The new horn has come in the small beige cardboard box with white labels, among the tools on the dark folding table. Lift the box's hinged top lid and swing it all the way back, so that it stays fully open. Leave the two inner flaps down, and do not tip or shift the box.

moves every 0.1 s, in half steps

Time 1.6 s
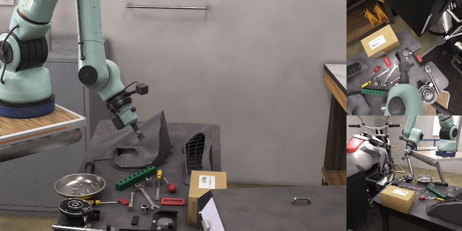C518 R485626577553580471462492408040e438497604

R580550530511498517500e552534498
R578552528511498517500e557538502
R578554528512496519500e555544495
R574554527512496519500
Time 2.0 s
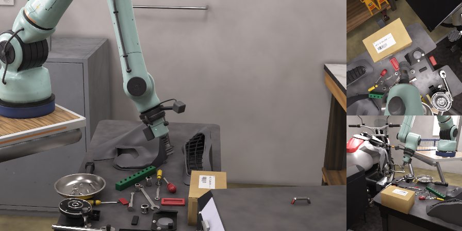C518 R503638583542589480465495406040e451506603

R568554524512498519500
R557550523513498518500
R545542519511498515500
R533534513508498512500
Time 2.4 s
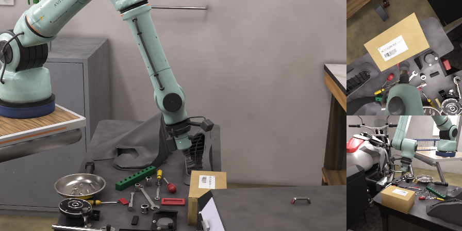C518 R515648588530595488467499406040e457519593

R521522508504498507500
R508512503503500503500
hold
R499502501
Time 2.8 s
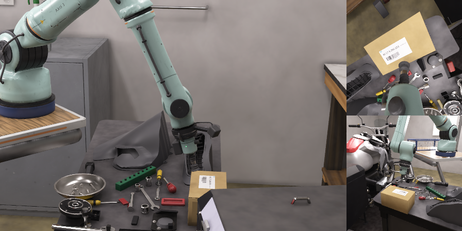C518 R518651589527596490467500406040e459523589

hold
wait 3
R496500501
R494500500
hold
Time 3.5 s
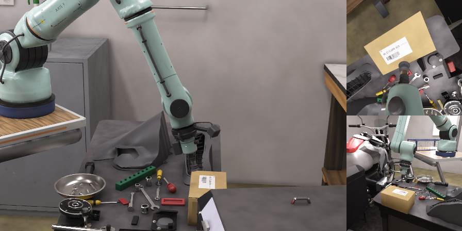C518 R517651589528596490467500406040e459523590

hold
hold
R501508501504500510460
R504518502508500520500e496532463
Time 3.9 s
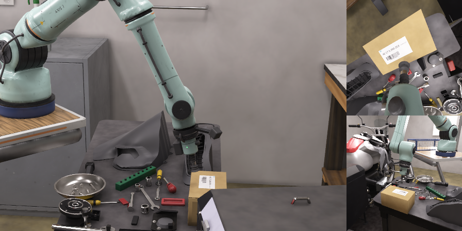C518 R518652589522597492467500406040e459524588

R504524499509500524500e502542460
R503526500508500526500e503546462
R501526501509500524500e503548465
R500524500509500522500e507542475
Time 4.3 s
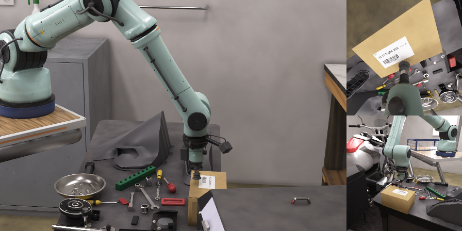C518 R519658589503600499467500406000e460535580

R497522500
R499520501
R499516501500500500500
R500510500
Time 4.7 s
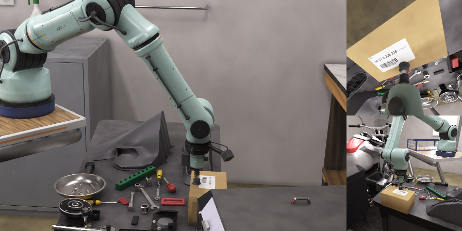C518 R519661589500600500467500406000e462540578

R499506499
hold
hold
R499500499500500506500
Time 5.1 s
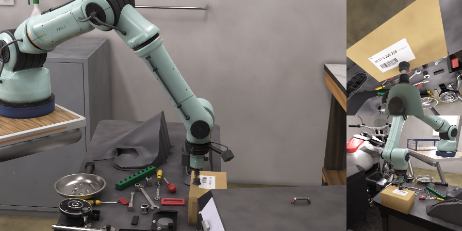C518 R519661589499600500467500406000e462540578

R500492500501500516500
R500484500502500523500e507510502
R501480501502500526500e509518497
R503480500502500531500e514522503
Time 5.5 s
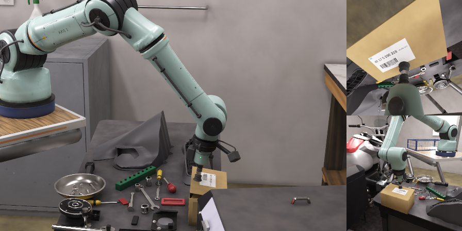C518 R519658589482598501468495405000e463543578

R503478500502500534500e521528508
R506478500502500534500e521534508
R507478499503500535500
R508478500503500535500
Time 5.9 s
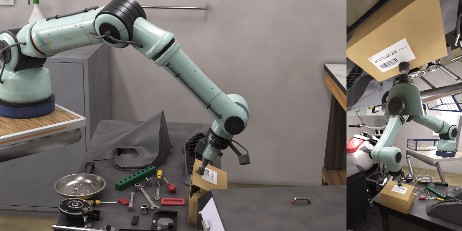C518 R521653588456590503470489405000e468551580

R508482500502500531500e529542520
R506490500502500520500
hold
hold
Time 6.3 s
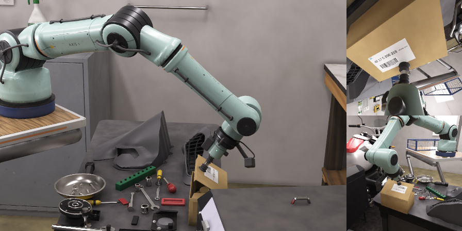C518 R522651588446584504471486405000e472557583

hold
R500498500500500506530
R503494500499500514500
R506492500501500518500
R506492500501500518500
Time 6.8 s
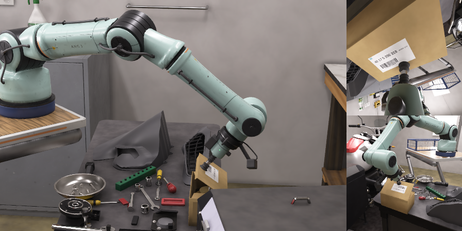C518 R523649588439579504473484405040e475561585

R506492500501500516500
R506490500501500513500
R508484500500500500500
R508480500499500484500
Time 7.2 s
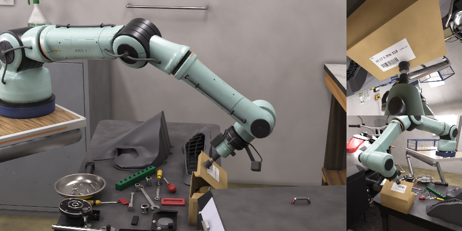C518 R525647588433574505474483405040e478564588

R504476499498500474500e471448475
R499476499497500467500e458440460
R493476501497500465500e449432460
R486478502499500463500
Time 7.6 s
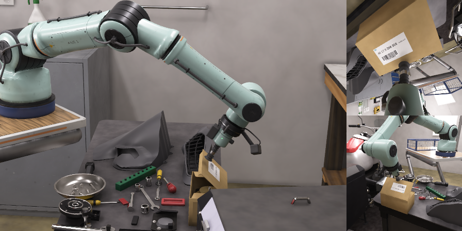C518 R526642588452588503470487405040e469552581

R479482501499500463500
R472486502497500465500
R466494502497500465500
R465502503499500463500
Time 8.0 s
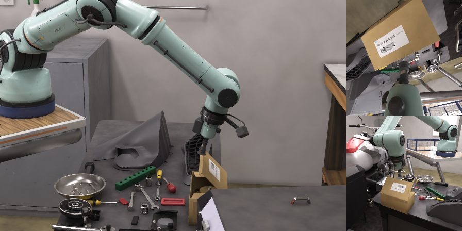C518 R520639589478597501468494405040e457537575

R462512503499500463500
R465522503497500465500
R469538502494500464500
R474550502491500464500
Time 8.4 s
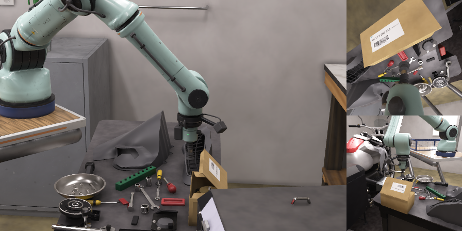C518 R513644589505600498467500405040e447530572

R490550501489500467500
R506542500487500468500
R518528499488500470500
R528514498488502473500
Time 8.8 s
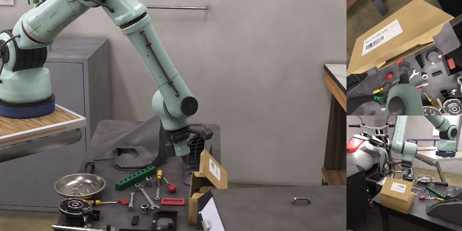C518 R513653589529595490467500405040e456526583

R537498499491500478500e557476603
R544476500496500487500e508488523
R543470496e471502454
R541466497499500501500e459512432
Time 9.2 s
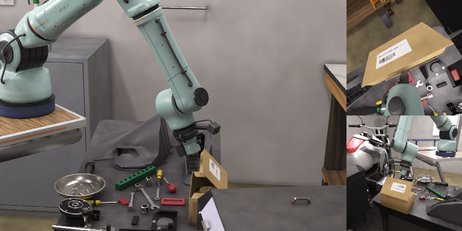C518 R523650588539591486467500406040e461524591

R544466497500500503500e467516441
R551472496e484518463
R558484495
R564494495
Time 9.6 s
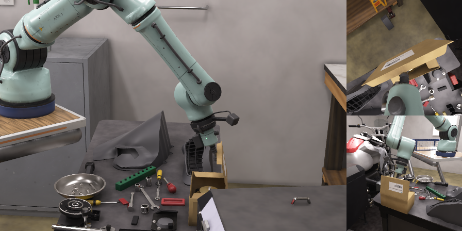C518 R535644588538592486467499406040e457529582

R567504495
R565516497501500501500
R560530497
R551542496501500504500
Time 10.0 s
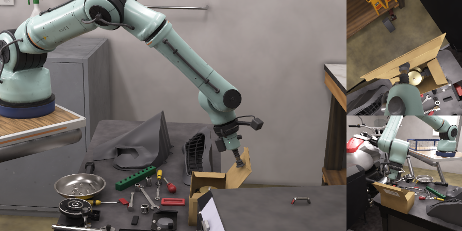C518 R549647586536592487467499406040e463541579

R540544499503500506500
R524540500
R513532499501500501500
R506524500500498503500
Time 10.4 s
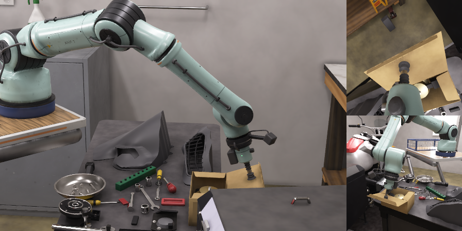C518 R556656586533594488467500406040e468553579

R501516499
R500506500500500500500
hold
hold
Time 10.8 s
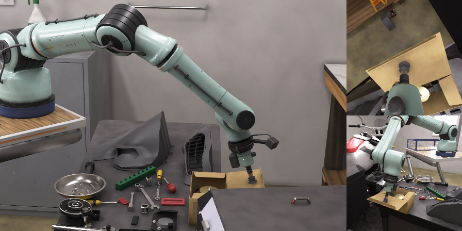C518 R557658586532594488467499405040e469555579

hold
R489474500
R479446501
R467424503
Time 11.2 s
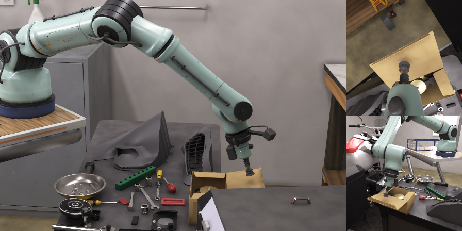C518 R554650586532594488467499405040e467550579

R457416504
R449420504
R445430505
R452444504
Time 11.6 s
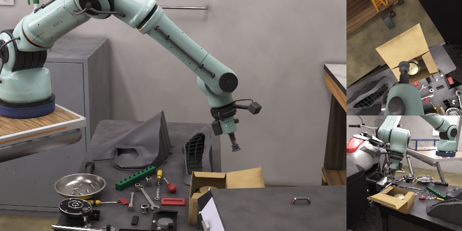C518 R543633587532594488467499405040e457533578

R460460501
R476480500
hold
R499500501
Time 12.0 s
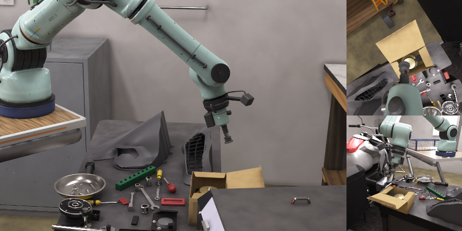C518 R539630587532594488467499405040e452527578

hold
hold
hold
hold
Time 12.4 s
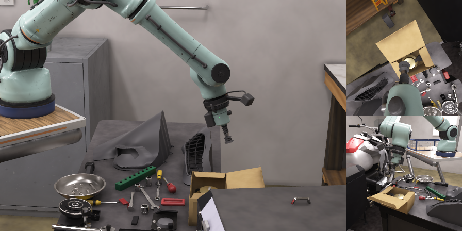C518 R539630587532594488467499405040e452527578

hold
hold
hold
hold
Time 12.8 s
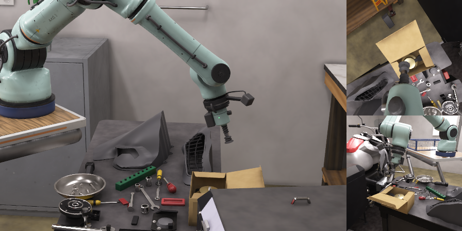C518 R539630587532594488467499405040e452527578

done
